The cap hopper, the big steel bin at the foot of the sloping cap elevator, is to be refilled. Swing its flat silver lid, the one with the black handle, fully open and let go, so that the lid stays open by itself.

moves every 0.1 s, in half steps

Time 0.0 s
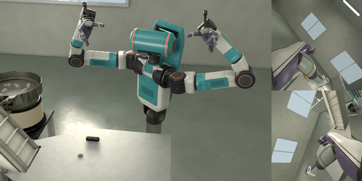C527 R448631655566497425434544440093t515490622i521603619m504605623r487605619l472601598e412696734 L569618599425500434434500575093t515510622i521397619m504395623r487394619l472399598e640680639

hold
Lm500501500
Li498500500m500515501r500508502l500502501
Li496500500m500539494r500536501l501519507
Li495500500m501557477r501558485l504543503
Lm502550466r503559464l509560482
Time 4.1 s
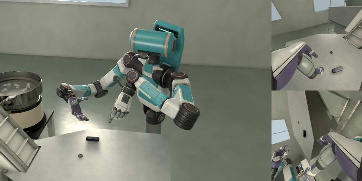C527 R432745659584473452494582444093t515490622i521603619m504605623r487605619l472601598e443764759 L472721602454589505508498600021t515480622i515425623m506464587r491469578l481467570e559701575

R508528487504496495500 L494526523495508489500e477488502
R506518491 L496516512497506492500
R502506496502498499500
L501500502
hold
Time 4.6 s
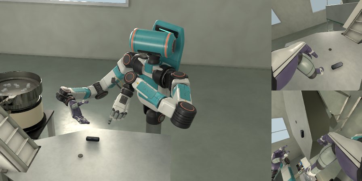C527 R433748657584472453497583445093t515490622i521603619m504605623r487605619l472601598e443765756 L472724604458591505511500599021t515480622i515425623m506464587r491469578l481467570e555699575

R501500502
hold
R501498502
R502498499 L502498499
L502498499
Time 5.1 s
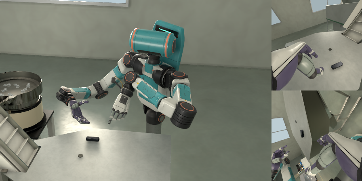C527 R433748657584472453497583445093t515490622i521603619m504605623r487605619l472601598e443765757 L472724604458591505511500599021t515480622i515425623m506464587r491469578l481467570e555699576

hold
hold
R500500500
R500502497 L498504501
R503508491 L485516503
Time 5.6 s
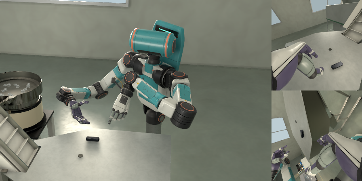C527 R433748657584472453497583445093t515490622i521603619m504605623r487605619l472601598e443765756 L472724604458591505511500599021t515480622i515425623m506464587r491469578l481467570e555699575

R507514483 L469530505
R509518474 L450546505
R510516469 L439558506498500501500
R512512465 L436560506
R515508465 L439558506e449526511
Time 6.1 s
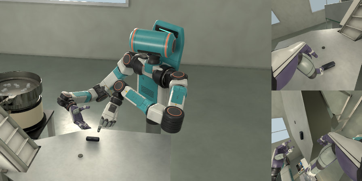C527 R436752649584472454497583445093t515490622i521603619m504605623r487605619l472601598e444767751 L457738605458591504511500599021t515480622i515425623m506464587r491469578l481467570e544707577

R516506467 L449554507e459524511
R513502466 L457550505e466524511
R511498470498502501500 L466546504e475524510
R513500476 L475542503t500498500i500507500e481522508
R509498484 L482532503t500495500
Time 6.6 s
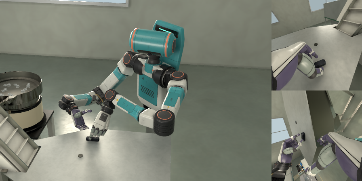C527 R439753641584472453496583444093t515490622i521603619m504605623r487605619l472601598e444768745 L446751606458591504511500599018t515479622i515428623m506464587r491469578l481467570e535713580

R506496491 L490524502t500493500i500507499
R504488495 L494514502t500491500i501507499
R505484497500500500500 L500508500t500490500
R508486497i503500500 L503502500t500490500i501506499
R505490497 Lt500498499i500501500l501500500
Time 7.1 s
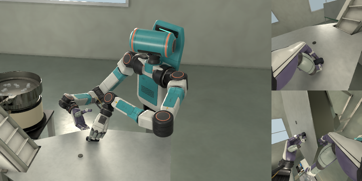C527 R440752640584473452496584446093t515490622i518607618m504605623r487605619l472601598e443767744 L445754607458591504511500599003t515468622i516435622m506464587r491469578l481467570e534715581

Ri504496502 L502500499t502485493i502516496m500501497r500501497l501501498
Ri504495502 L502500499t505470483i506533487m500502496r500501496l501501496
Ri505495502 Lt506463477i508541479m500502496r500501496l502501496
Ri505494502 L500500500m500502496r500501496l502500496
Ri505494503 L502500499t506462477i509542478m500502496r500501496l502500496
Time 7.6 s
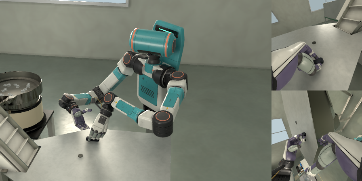C527 R440751641584473452496584446093t515490622i519606618m504605623r487605619l472601598e443767745 L445755607458591504511501599000t515465620i516437622m506466581r492470573l483469564e534715581

Ri506494503 Lt506463477m500501496r500501496l501501496
Ri506493503 Lm500501496r500501496l501501496
Lm501501496r500501496l500501496
R504482495i506494502 L502496499501500502500m501501496r500501496
R505462494496498501500 L502488499501500504500m500501496r500501496l500500498
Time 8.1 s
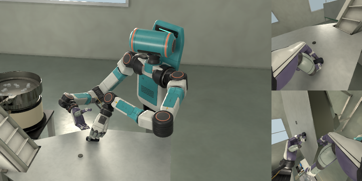C527 R439751641584474452496584447093t515490622i520604619m504605623r487605619l472601598e443767745 L445754607458591504511501599000t515465620i516437622m507468576r492471568l483470559e534715581

R507446493 L503474498500500507500
R509440492494498502500i507492503 L505458497502500510500m500500497r500500497l501499499
R511430492492500506500i508487505e487488482 L510440498501500516500
R516420491492500506500i508484506 L515422497501500519500
R520410491492498506500i508483506 L519416496502500520500m500500497r500499498e531470488
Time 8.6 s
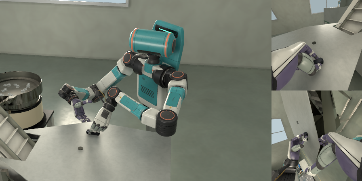C527 R441735640584477452493585448093t515490622i522609617m504605623r487605619l472602598e438763742 L446742607447585505510500599000t515465621i516437622m507468572r492472565l484469557e538712579

R526400492493498507500i506483506 L524410496502500523500e540470487
R531392493496498508500i505483505 L529406497503500525500e544470486
R537390494496498508500i504483505 L534408496504500527500e550472487
R541394493495498506500i503484505 L538410495503502522500e550470492
R547390494493498507500i502484505e471454459 L543408495501502516500e546466492
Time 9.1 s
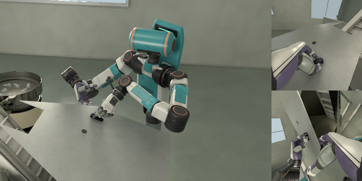C527 R448710638586484452487585448093t515490622i524605619m504605623r487605619l472602598e430752735 L454718606430571508511500599000t515465621i516437622m507468570r492471565l484469556e549705576

R554394494494498509500i502483504 L547410494501500512500
R556400493496498508500i501485504 L547416494501500509500
R561400494495498506500 L554416494500500507500e548464498
R567402495495498506500 L559416493500500507500e553462499
R571406494496498508500i501485504 L563420493500500507500e556468503
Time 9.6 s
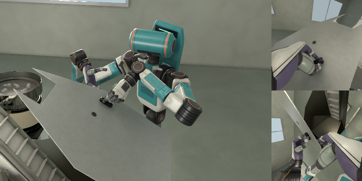C527 R460688637587490451481583448093t515490622i523603619m504605623r487605619l472602598e421737723 L465698605425566508511500599000t515465621i516437622m507468570r492471565l484469556e561696576

R575410492496498508500 L565426491502500506500e558472506
R579414494495496506500i500487503 L568428492502500506500e562476508
R583416493496496505500i500488503 L572432491499500506500e567478512
R586420491497498507500 L576434491499502506500
R590424493497498507500i499489503 L579438491502502506500
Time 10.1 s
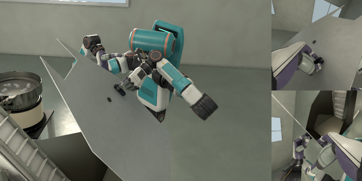C527 R477668635587496451475582449093t515490622i522601620m504605623r487605619l472602598e419717708 L482679603422561508511501599000t515465621i516437622m507468570r492471565l484469556e578690578

R592430492497496507500 L582442492502500506500
R595434493497496507500i499491502 L584446491502500506500
R598438493497498507500 L586452491502500506500
R600442494497498507500i500493502e521400471 L591454490502500506500
R599450492497498507500e518386495 L592458489501500504500
